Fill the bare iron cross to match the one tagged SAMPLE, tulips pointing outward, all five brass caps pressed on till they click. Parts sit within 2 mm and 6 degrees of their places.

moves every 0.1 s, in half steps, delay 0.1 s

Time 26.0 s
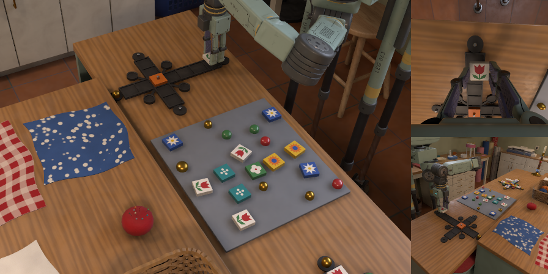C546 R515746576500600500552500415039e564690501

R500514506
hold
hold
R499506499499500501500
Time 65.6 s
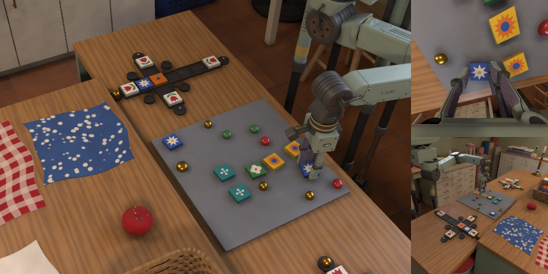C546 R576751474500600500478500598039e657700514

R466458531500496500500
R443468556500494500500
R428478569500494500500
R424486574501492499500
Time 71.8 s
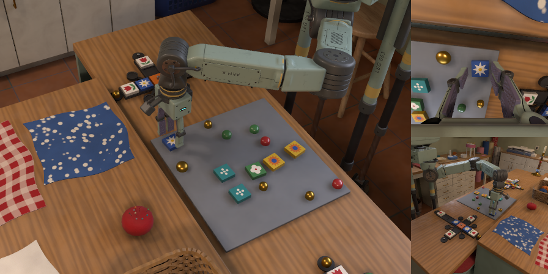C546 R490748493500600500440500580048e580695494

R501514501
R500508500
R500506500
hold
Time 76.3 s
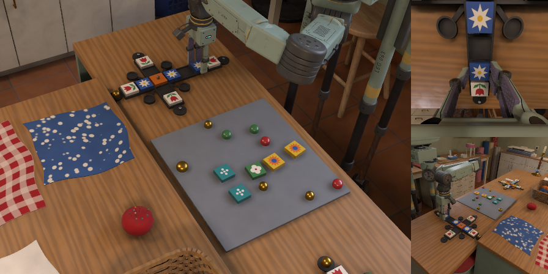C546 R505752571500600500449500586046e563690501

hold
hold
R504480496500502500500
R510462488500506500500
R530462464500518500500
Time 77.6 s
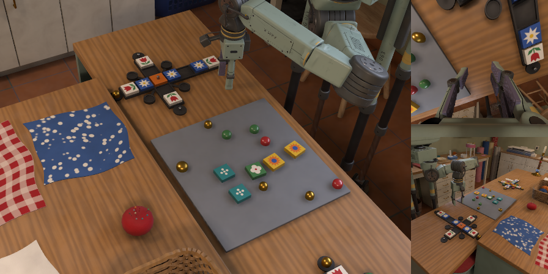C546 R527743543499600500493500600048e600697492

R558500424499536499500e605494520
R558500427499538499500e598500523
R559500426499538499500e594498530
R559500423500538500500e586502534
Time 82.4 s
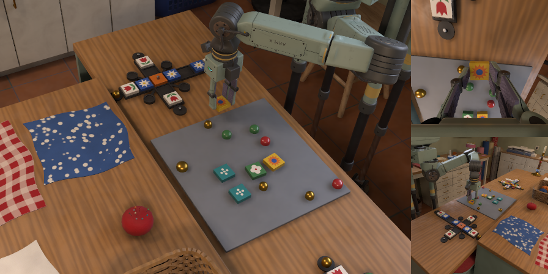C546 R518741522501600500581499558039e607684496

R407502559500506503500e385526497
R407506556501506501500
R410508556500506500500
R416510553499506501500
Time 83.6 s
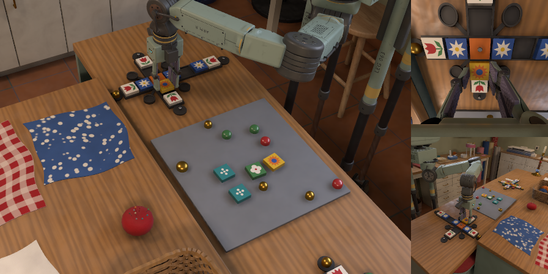C546 R482748544500600499586500551039e562689502

hold
hold
R500504500503500500500
R501510499
R501514499
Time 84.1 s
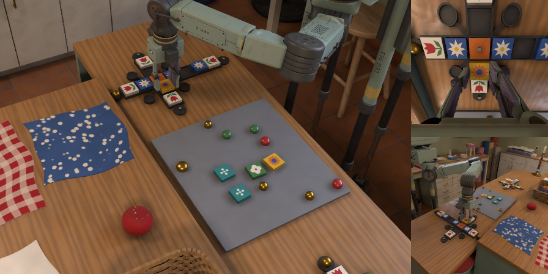C546 R482749544500600501586500551039e562689502

R500514500
R499510501
R500506500500500500510
R500502500500500500509
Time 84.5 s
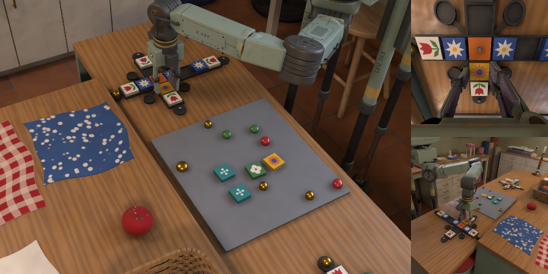C546 R482751544500600501586500551039e562691501

hold
hold
hold
hold
R504482496500496500500
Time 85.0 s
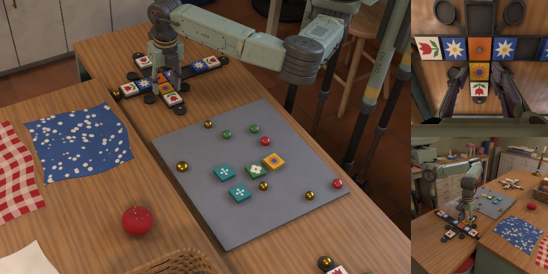C546 R482752544500600501586500551048e562691501

R513466488500490500500
R537462469500476500500
R559470448500462500500
R570480435500452500500
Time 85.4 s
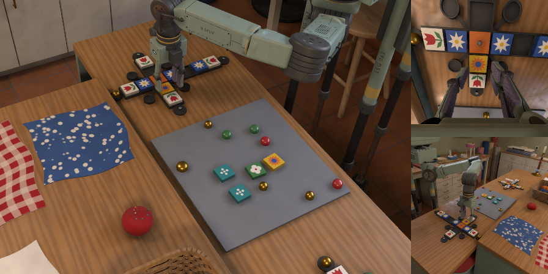C546 R486746541500600501581500559048e567688500

R573488432500450500500
R578494431500448497500
R579496429500448497500e593508485
R575498431500450500500e587528485
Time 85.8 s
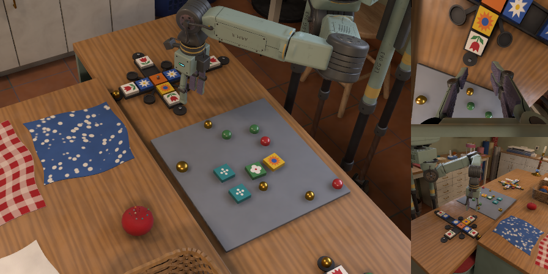C546 R502743526499600500554500584048e588684497

R578500428500448500500e592520494
R576500429500448497500
R576500429500448497500
R576502432499448499500
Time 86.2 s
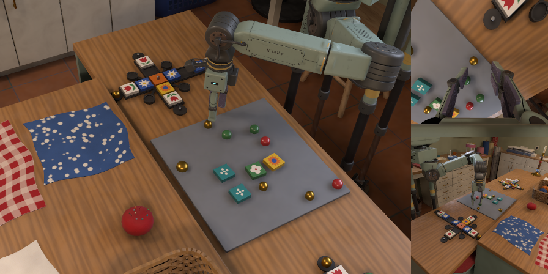C546 R518743511499600500518500598048e608687495

R578502431499448499500
R575500431500448500500
R575502431500448500500
R575504431499450499500
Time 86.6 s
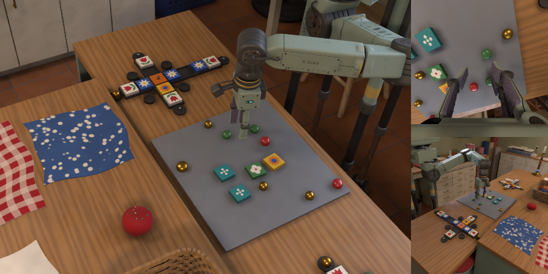C546 R535743496499600500479500598048e626687500

R569506439500456497500
R559508446501460499500
R547508456500468500500
R531512471499480499500
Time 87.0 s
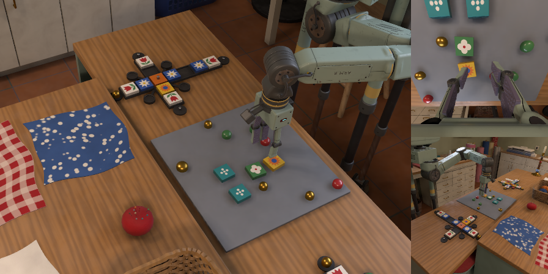C546 R550744483500600501447499585048e638687505

R518516484499488499500
R507512493
hold
hold
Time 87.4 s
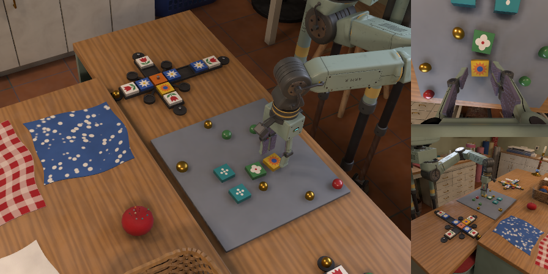C546 R555747479500600500438500579048e641688506

R499510501
R499520501
R501522501
R500516500
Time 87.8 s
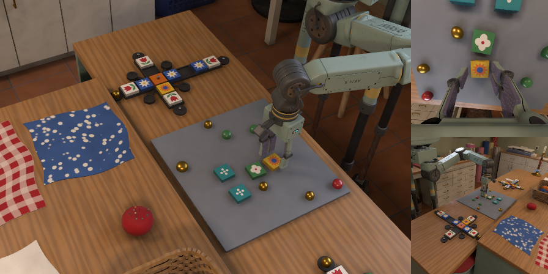C546 R554749479500600500438500579048e641688506

R500508500
R500504500
hold
hold
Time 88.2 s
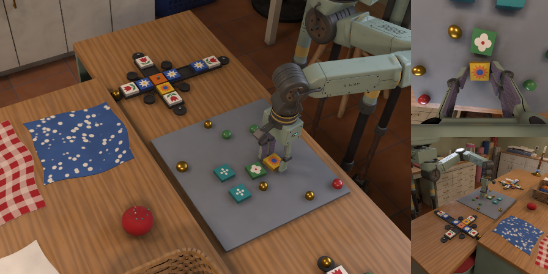C546 R555751479500600500439500579048e641689506

R500500500500500500460
R500500500500500500460
R500500500500500500460
R500500500500500500460
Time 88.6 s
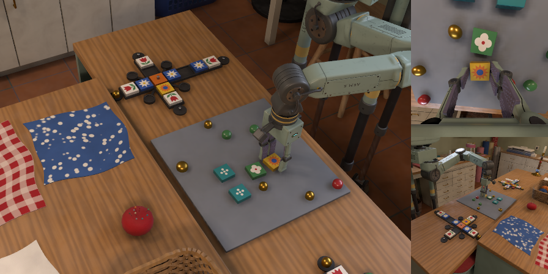C546 R555751479500600500439500579042e641689506

R500500500500500500490
R500500500500500500490
R500500500500500500490
hold
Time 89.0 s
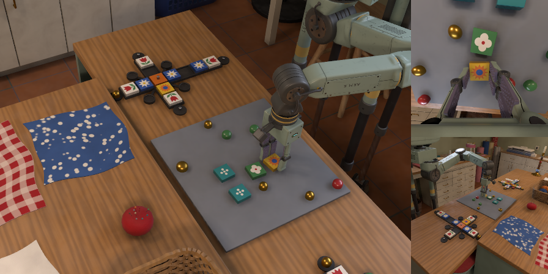C546 R555751479500600500439500579039e641690506

hold
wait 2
R499478501
R493458507500504500500
R472456529500516500500
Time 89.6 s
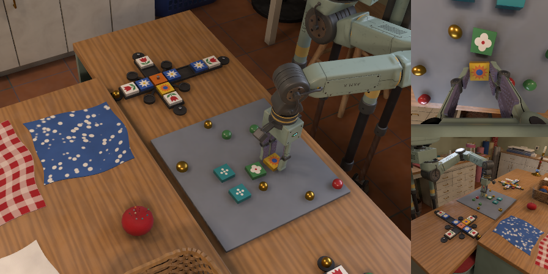C546 R555750479500600500439500579039e641689506

R450468552500528500500
R437480564500536500500
R432488568500540500500
R434494567500538500500
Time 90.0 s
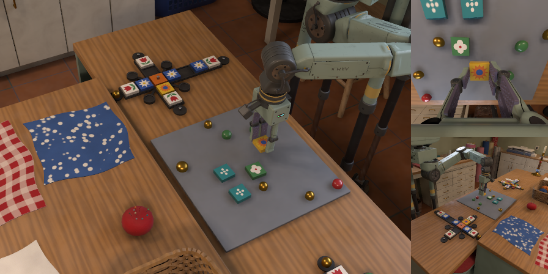C546 R544742490500600500457500590039e631685503

R434496567500538500500
R435498566501538501500
R435498566501538501500
R435500566501538501500
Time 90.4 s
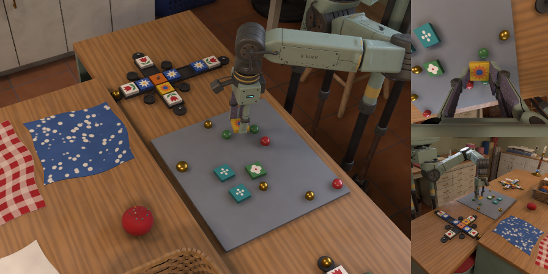C546 R531741503500600499481501598039e621684499

R434500567500538500500
R434500567500538500500
R435498566501536501500
R435500566501538501500
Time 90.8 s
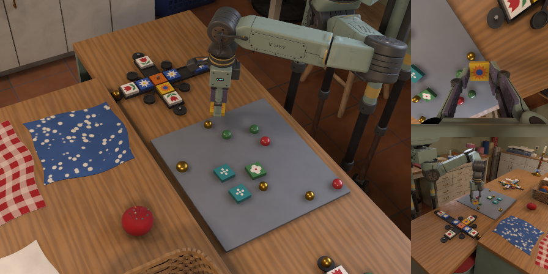C546 R517741517501600499510501600039e604684496

R435500566500538500500
R437500564500536500500
R435500566501538501500
R435500566501538501500
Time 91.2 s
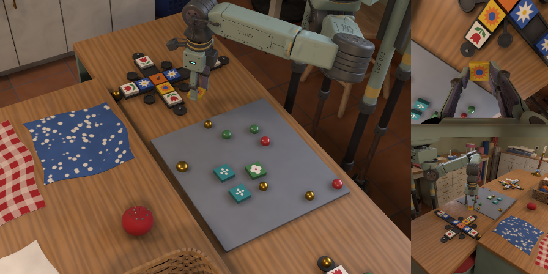C546 R501741533501600500541500591039e581684498

R435500566501538501500
R434502567499538501500
R435506566499538501500
R435508566501538501500
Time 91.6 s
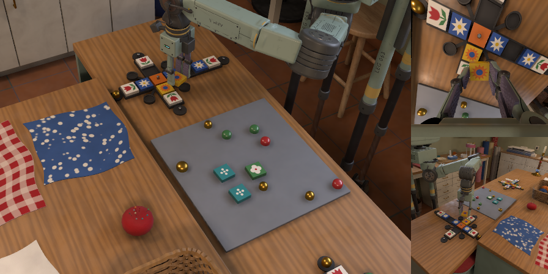C546 R488741546501600500562500578039e567685501

R437510564501536501500
R443514559501534501500
R453518549500528503500
R471524530500518503500
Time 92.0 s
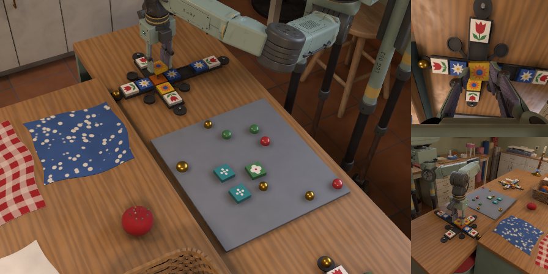C546 R475744559501600500581499559039e550688509

R487524512500508500500
R496514504
R499504501
hold
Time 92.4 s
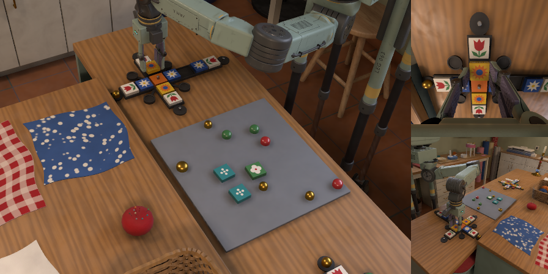C546 R471748564500600500586500551039e544691512

hold
R500508500
R500514500499500501500
R500516500
R500512500
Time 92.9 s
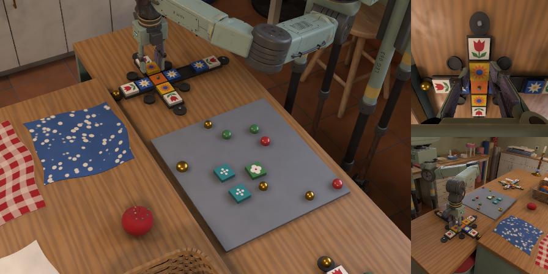C546 R471750564500600500586500551039e544692512

R500508500
R500504500500500500510
R500502500500500500509
hold
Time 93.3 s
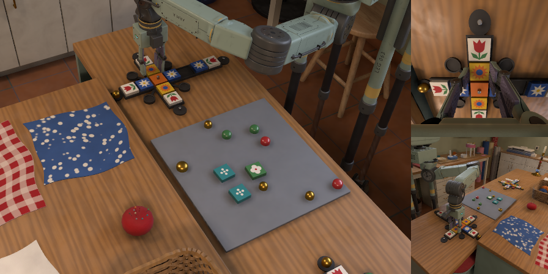C546 R471752564500600499586501551039e544692511

hold
hold
hold
R505480493
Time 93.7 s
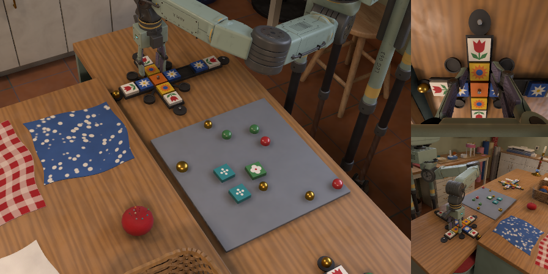C546 R471752564500600500586500551048e544692512

R512462483
R531460460
R552472433
R563482417501502499500
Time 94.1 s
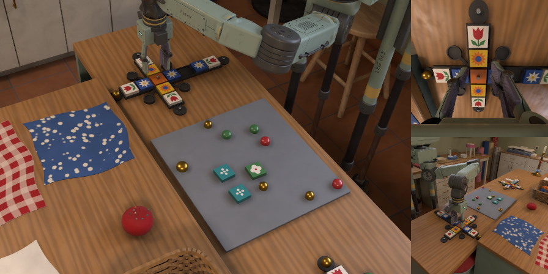C546 R475745558499600499586501551048e549690509

R567488413e587508452
R567494413500502500500
R567498413
R568500412499502499500
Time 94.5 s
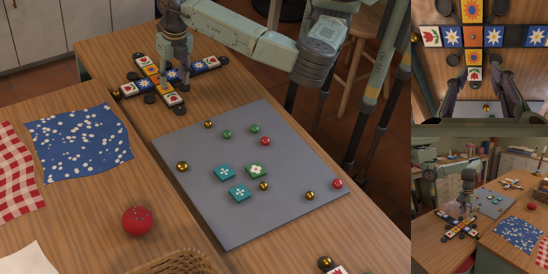C546 R490743539499600500587501550048e568690499

R568500412
R567500413
R567500413501502499500
R568500412
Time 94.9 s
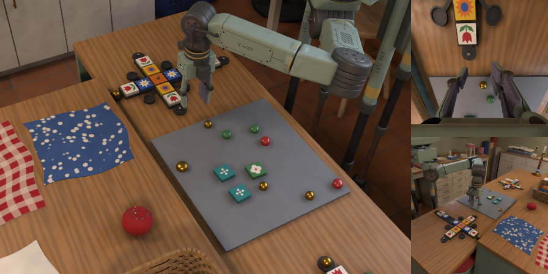C546 R505743520499600500587501549048e588692494

R568500412499502499500
R568500412
R567500413
R567502411
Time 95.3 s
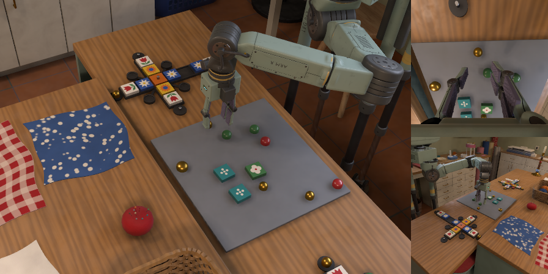C546 R520743501499600500588501548048e607696493

R567502413500502500500
R565504418e560486518
R562504420499502499500e550478519
R552506430
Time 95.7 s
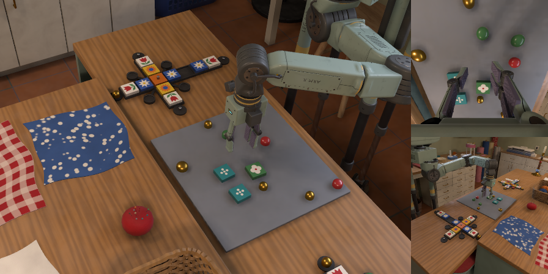C546 R534743482499600500588501547048e621697495

R543510444
R528516463
R516516479
R506512492
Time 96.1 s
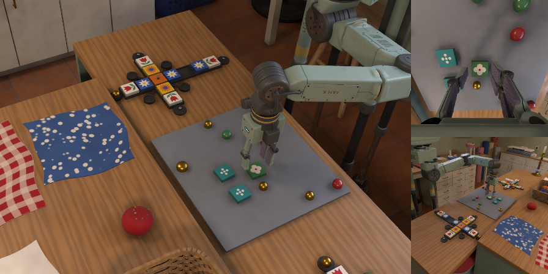C546 R542746472499600500588500547048e628697497

hold
hold
hold
R500510500
R500520500500502500500
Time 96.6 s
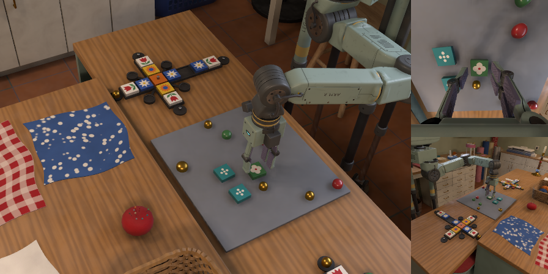C546 R543747471500600500588500547048e628698497

R500520500
R499514501
R500510500
hold
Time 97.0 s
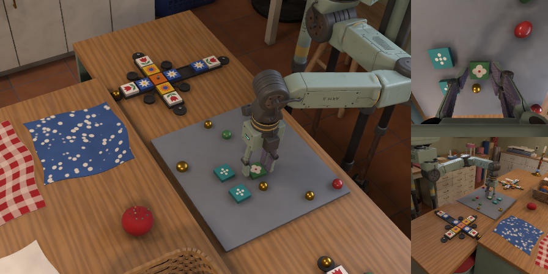C546 R543751471500600500589500546048e629700497

hold
R500500500500500500460
R500500500500500500460
R500500500500500500460
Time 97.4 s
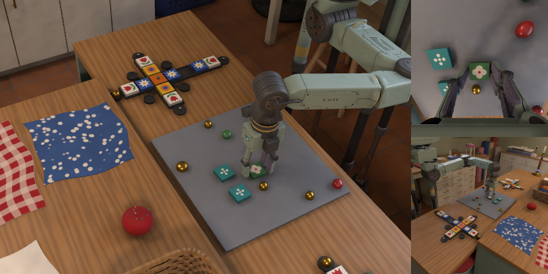C546 R543751471500600500589500546048e629700497

R500500500500500500460
R500500500500500500490
R500500500500500500490
R500500500500500500490
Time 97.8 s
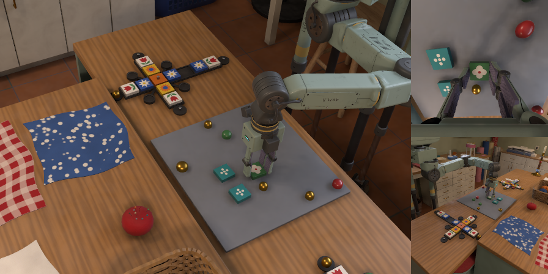C546 R543751471500600500589500546039e629700497

hold
hold
hold
R499478501
R495456510500504500500
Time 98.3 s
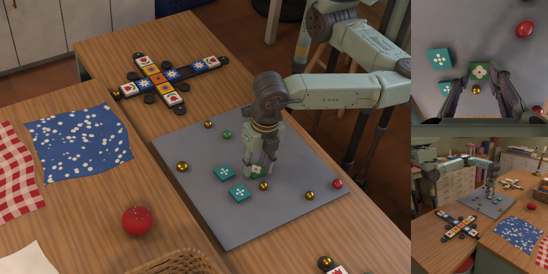C546 R543751471500600500589500546039e629700497

R479456542500518500500
R463468575501534499500
R453480596501544499500
R451488600500546500500
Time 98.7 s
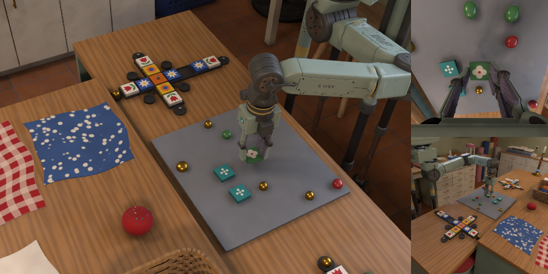C546 R538743480500600500594500534039e626696497

R451494600500546500500
R449496601500546500500
R448500603503548500500
R449500601503546500500
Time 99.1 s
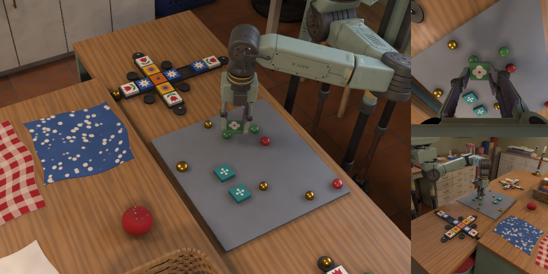C546 R528741502500600499600500500039e616694495

R451500600501546501500
R449500601501548501500
R450500599500546500500
R449500601500546500500
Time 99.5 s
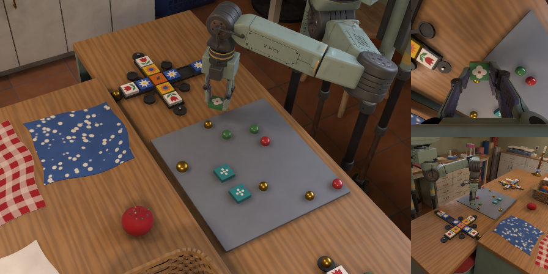C546 R517741523500600500594500465039e600694493

R451502600500546500500
R451504603503548500500
R451508597503544500500
R454510592501542501500
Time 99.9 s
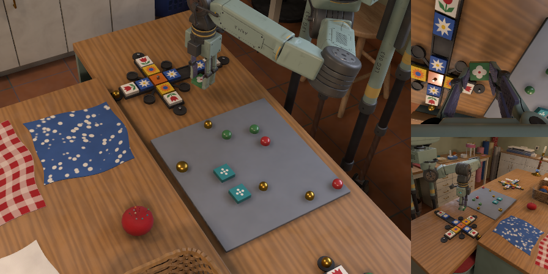C546 R506742546500600499575499434039e579693495

R460514581501536501500
R469520564501528501500
R480524540500518500500
R489524518500510500500
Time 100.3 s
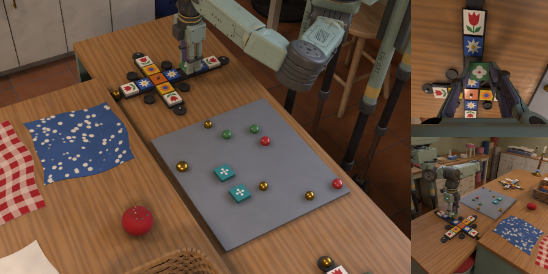C546 R497745563500600500555500417039e561694501

R497516506
hold
hold
hold
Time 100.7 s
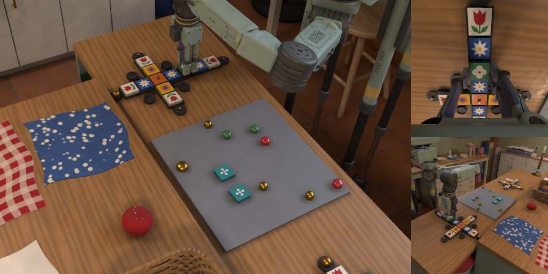C546 R496748566500600500551500414039e559696501

R499506499
R499512499500500503500
R499514499
R500512500
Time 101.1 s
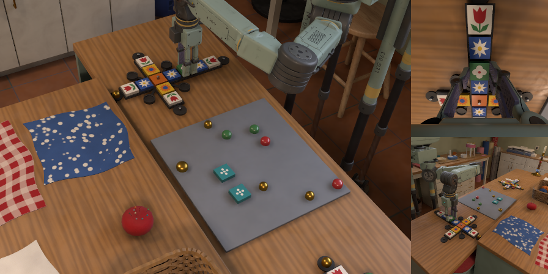C546 R495750565499600500551500414039e559697501

R500508500
R500506500500500500510
R500502500500500500509
hold
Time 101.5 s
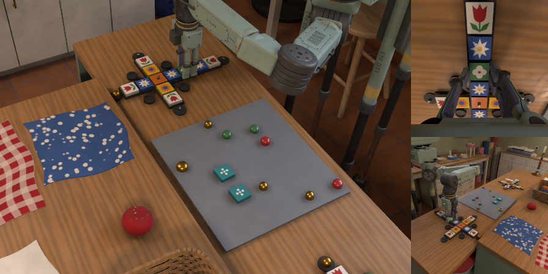C546 R495752565499600500551501414042e559698501

hold
hold
hold
R503480494500498500486
R509462483
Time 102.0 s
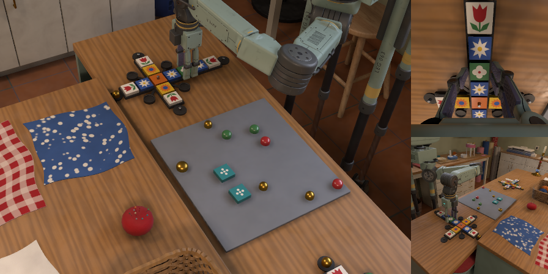C546 R496751565499600500551500414047e559698501

R523460451500496500500
R535470423500494500500
R545482404501490499500
R546490400500490497500
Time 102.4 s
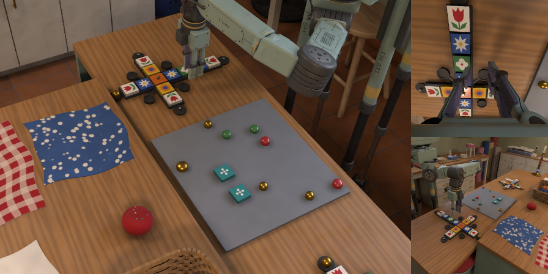C546 R501744553499600500555501416034e569695497

R548494398499490499500
R548498398499490499500e595492488
R548500396499490499500e602478495
R548500398500490500500e591488501
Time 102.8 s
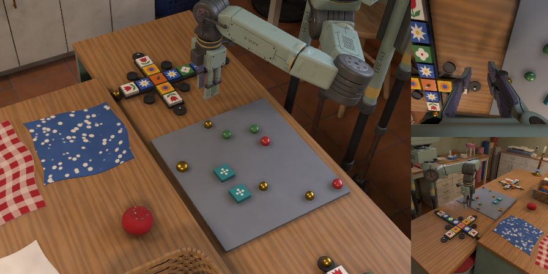C546 R512743531500600500561500421034e590697492

R546502400500490500500
R545506404499492499500
R538508418499494499500
R531510436499494499500
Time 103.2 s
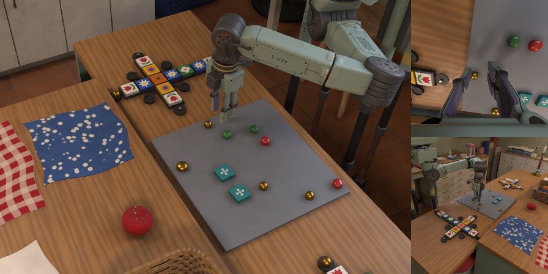C546 R521743510500600500566501425034e608697493

R519514455
R511516476499498499500
R505512490
hold
